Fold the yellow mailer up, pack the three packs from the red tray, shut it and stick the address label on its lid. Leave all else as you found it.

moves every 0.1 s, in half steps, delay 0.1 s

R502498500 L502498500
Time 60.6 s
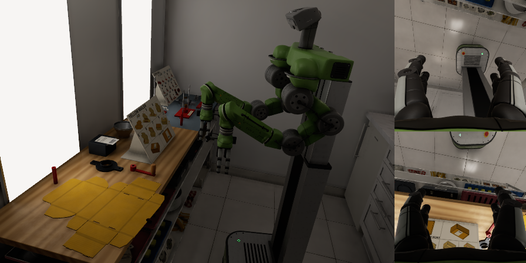C524 R523669630500600500494500400126t518426647i518574647m482574647r482426647e595631639 L541669552500600500506500600126t518574647i518426647m482426647r482574647e613632542

B500502499
B502507498
B504514496
B506521494
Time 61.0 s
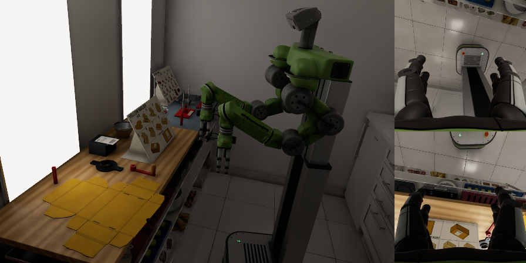C524 R522669630500600500494500400126t518426647i518574647m482574647r482426647e595631638 L541669551500600500506500600126t518574647i518426647m482426647r482574647e613632541

B508528492
B510534490
B512541488
B513546486
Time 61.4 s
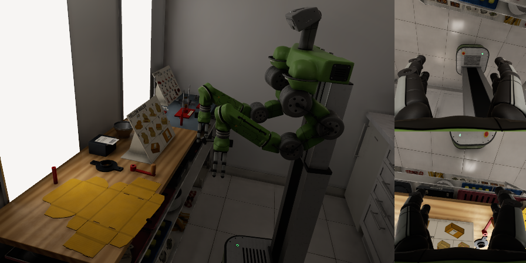C524 R519669620500600500491500400126t518426647i518574647m482574647r482426647e592631628 L535669541500600500509500600126t518574647i518426647m482426647r482574647e608632531

B515552485
B516556484
B517560482
B518563481
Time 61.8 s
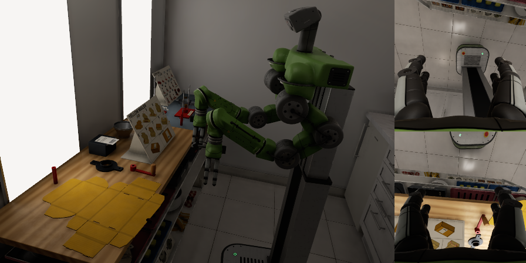C524 R513669604500600500487500401126t518426647i518574647m482574647r482426647e586631610 L526669525500600500513500599126t518574647i518426647m482426647r482574647e598632512

B520566480
B520568480
B520570480
B520570480
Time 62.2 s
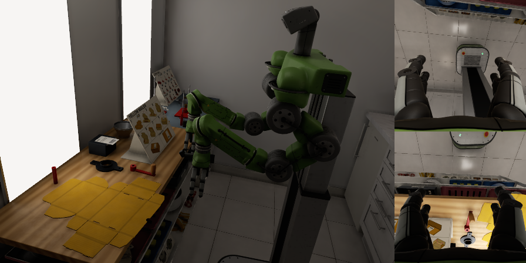C524 R503669581500600500481500402126t518426647i518574647m482574647r482426647e575631580 L510669501500600500519500598126t518574647i518426647m482426647r482574647e580632481

B521570479
B520569479
B519567480
L502500501 B519564481
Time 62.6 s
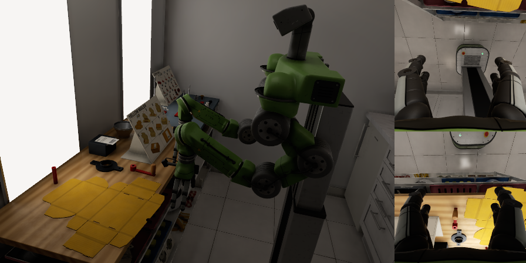C524 R493669563500600500476500403126t518426647i518574647m482574647r482426647e567631561 L497669482500600500524500597126t518574647i518426647m482426647r482574647e567632462

B518561482
B517557483
R503500503 B515553485
B514548486
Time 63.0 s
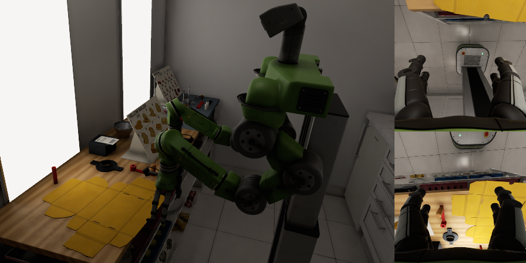C524 R483669546500600500471500404126t518426647i518574647m482574647r482426647e557631539 L483669465500600500529500596126t518574647i518426647m482426647r482574647e552632441

B512543487
B511537489
B509530491
B506523493
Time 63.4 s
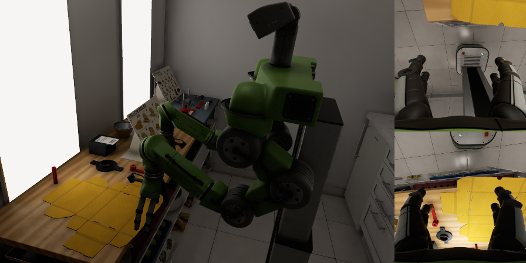C524 R476669534500600500467500405126t518426647i518574647m482574647r482426647e549631524 L472669454500600500533500595126t518574647i518426647m482426647r482574647e540632426

B504516495
B502509497
hold
hold
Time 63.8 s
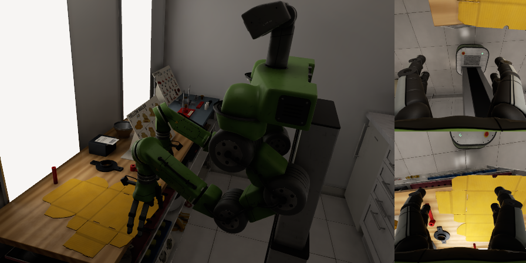C524 R473669530500600500466500406126t518426647i518574647m482574647r482426647e545631518 L469669450500600500534500594126t518574647i518426647m482426647r482574647e535632420

hold
hold
hold
hold
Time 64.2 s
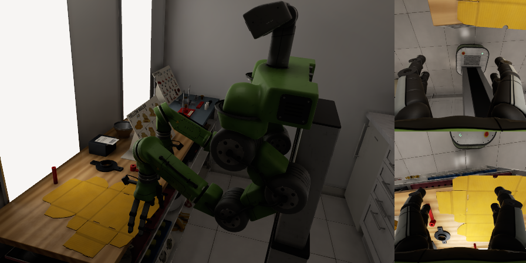C524 R474669531500600500466500406126t518426647i518574647m482574647r482426647e545631519 L469669451500600500534500594126t518574647i518426647m482426647r482574647e535632420

hold
hold
hold
E501507
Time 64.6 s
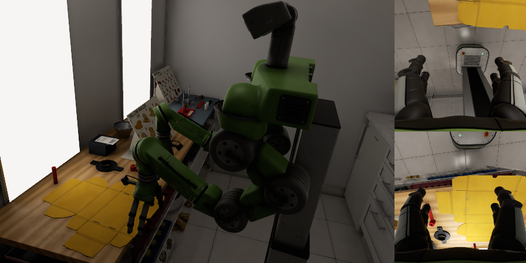C524 R473669531500600500466500406126t518426647i518574647m482574647r482426647e545631519 L469669450500600500534500594126t518574647i518426647m482426647r482574647e535632420

E503529
E506556
E509576
E509574
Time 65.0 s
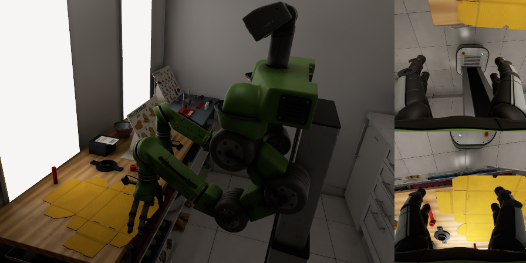C524 R473669531500600500466500406126t518426647i518574647m482574647r482426647e545631519 L469669450500600500534500594126t518574647i518426647m482426647r482574647e535632420

E506551
hold
hold
hold
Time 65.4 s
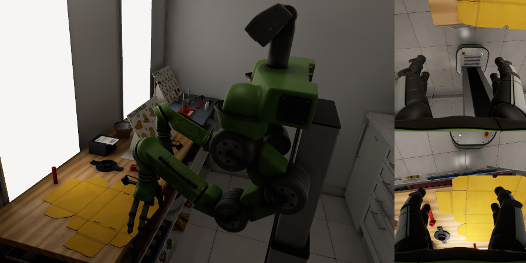C524 R473669531500600500466500406126t518426647i518574647m482574647r482426647e545631519 L469669450500600500534500594126t518574647i518426647m482426647r482574647e535632420

hold
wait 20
R488502507500500506500t500503500i500497500m500497500r500503500 L484502504501474504500t500497500i500504500m500503500r500496500
R473504514500500513500t500509500i500491500m500491500r500509500 L466506506504448505500t500491500i500509500m500509500r500491500
R464504519501500515500t500512500i500488500m500488500r500512500 L455506510506434506500t500488500i500512500m500512500r500488500
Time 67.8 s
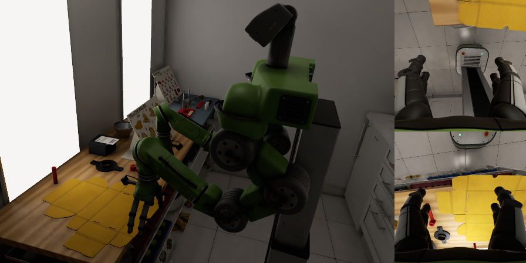C524 R473669531499600500466500406126t518427647i518573647m482573647r482427647e545632519 L468669451499600500528500596126t518573647i518427647m482427647r482573647e534633421

R464504519500500513500t500510500i500489500m500489500r500511500 L454506513506432504500t500490500i500511500m500511500r500489500
R466506517500500511500t500507500i500489500m500489500r500511500 L454506514505432502500t500492500i500511500m500511500r500489500e465516515
R466504517499500509500t500506500i500489500m500489500r500511500e489510504 L456506514506434500500t500494500i500511500m500511500r500489500e463504515
R468504518t500505500i500489500m500489500r500511500e476502509 L457506516506434498500t500495500i500511500m500511500r500489500e459496517
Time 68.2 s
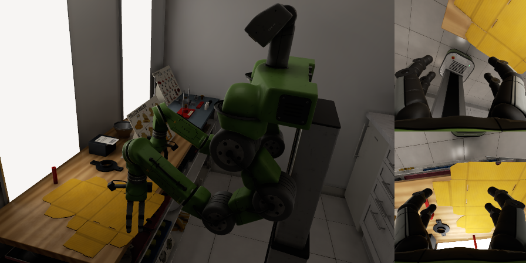C524 R465671535490600500466497406103t518440647i518559647m482559647r482441647e541636520 L458671453496600503481497598103t518560647i518441647m482441647r482559647e526638424

R466502519497502503500t500506500i500489500m500489500r500511500e468500512 L457504518504434494500t500494500i500511500m500511500r500489500e451492518
R466506517t500507500i500489496m500489496r500511496e479500507 L456504518505434492500t500493499i500511495m500511495r500489495e447492519
R464504517496500499500t500508499i500489491m500489491r500511491e464496513 L452504520505434492500t500492500i500511491m500511492r500489491e447488519
R466504517496500499500t500509500i500488486m500488486r500512486e463496515 L452504521504434492500t500492500i500512486m500512486r500488486e447484519
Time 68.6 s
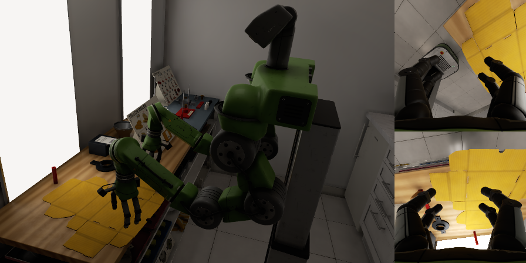C524 R456672539488599498466494406078t518449647i518543645m482543645r482457645e533635523 L447673457500600505433496574077t518551647i518457644m482457645r482543644e514636429

R466504519496500499500t500509495i500489487m500489487r500511487 L453504523504434492500t500491496i500512488m500512488r500488488e447488519
R468504518496500501500t500509492i500489492m500489492r500511492e480496509 L451504524504434492500t500491492i500511492m500511492r500489492e445490518
R468504518496500501500t500509489i500490497m500490497r500510497 L449504523504434492500t500491489i500510497m500510497r500490497e445488518
R466502517496500499500t500512488i500497499m500497499r500503499 L447502523502434493500t500489488i500506499m500506499r500494499
